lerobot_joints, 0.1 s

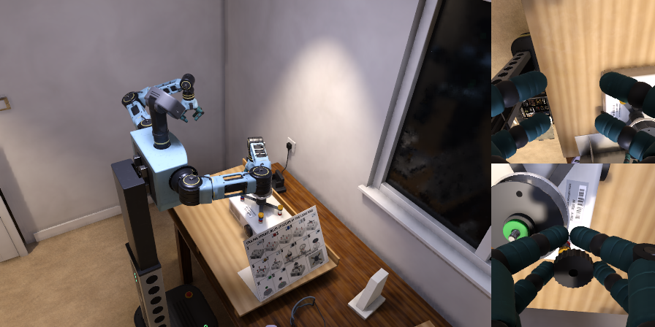R joints 87 18 -94 85 88 -85 -121, 483 -27 391, -1 -1 -100, -99 -13 1, 0, tips 19 -11 127, 19 5 125, -19 24 131, -19 -24 131. L joints 94 93 -67 125 -74 112 27, 332 375 568, 1 0 -100, 99 -14 1, 35, tips 19 25 110, 19 -25 110, -19 -25 110, -19 25 110. Torso joints 928. Base. Camera -323 -1265 1607, 42 68 -60, 86 -51 3
{"right_j1.pos": 87.3, "right_j2.pos": 18.2, "right_j3.pos": -94.3, "right_j4.pos": 85.2, "right_j5.pos": 88.2, "right_j6.pos": -85.2, "right_j7.pos": -120.5, "right_grip.pos": 0, "right_thumb_x.pos": 18.6, "right_thumb_y.pos": -10.8, "right_thumb_z.pos": 126.7, "right_index_x.pos": 18.6, "right_index_y.pos": 5.5, "right_index_z.pos": 124.8, "right_middle_x.pos": -18.6, "right_middle_y.pos": 24.0, "right_middle_z.pos": 130.5, "right_ring_x.pos": -18.6, "right_ring_y.pos": -23.6, "right_ring_z.pos": 130.7, "left_j1.pos": 94.3, "left_j2.pos": 92.7, "left_j3.pos": -67.3, "left_j4.pos": 124.5, "left_j5.pos": -74.4, "left_j6.pos": 111.6, "left_j7.pos": 26.7, "left_grip.pos": 31, "left_thumb_x.pos": 18.6, "left_thumb_y.pos": 25.3, "left_thumb_z.pos": 109.6, "left_index_x.pos": 18.6, "left_index_y.pos": -25.4, "left_index_z.pos": 110.0, "left_middle_x.pos": -18.6, "left_middle_y.pos": -25.4, "left_middle_z.pos": 109.7, "left_ring_x.pos": -18.6, "left_ring_y.pos": 25.2, "left_ring_z.pos": 109.5, "t1.pos": 927.7, "forward.pos": 0.0, "left.pos": 0.0, "turn_left.pos": 0.0}

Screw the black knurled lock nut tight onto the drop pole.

{"right_j1.pos": 89.0, "right_j2.pos": 11.5, "right_j3.pos": -93.8, "right_j4.pos": 67.8, "right_j5.pos": 90.2, "right_j6.pos": -85.8, "right_j7.pos": -141.3, "right_grip.pos": 0, "right_thumb_x.pos": 18.6, "right_thumb_y.pos": -8.8, "right_thumb_z.pos": 125.7, "right_index_x.pos": 18.6, "right_index_y.pos": 2.5, "right_index_z.pos": 123.8, "right_middle_x.pos": -18.6, "right_middle_y.pos": 1.0, "right_middle_z.pos": 121.5, "right_ring_x.pos": -18.6, "right_ring_y.pos": 0.4, "right_ring_z.pos": 121.7, "left_j1.pos": 94.8, "left_j2.pos": 92.3, "left_j3.pos": -67.0, "left_j4.pos": 124.1, "left_j5.pos": -73.9, "left_j6.pos": 112.4, "left_j7.pos": 26.9, "left_grip.pos": 31, "left_thumb_x.pos": 18.6, "left_thumb_y.pos": 25.8, "left_thumb_z.pos": 109.5, "left_index_x.pos": 18.6, "left_index_y.pos": -25.1, "left_index_z.pos": 109.5, "left_middle_x.pos": -18.6, "left_middle_y.pos": -25.2, "left_middle_z.pos": 109.5, "left_ring_x.pos": -18.6, "left_ring_y.pos": 25.0, "left_ring_z.pos": 109.4, "t1.pos": 923.0, "forward.pos": 0.1, "left.pos": -0.2, "turn_left.pos": 0.0}
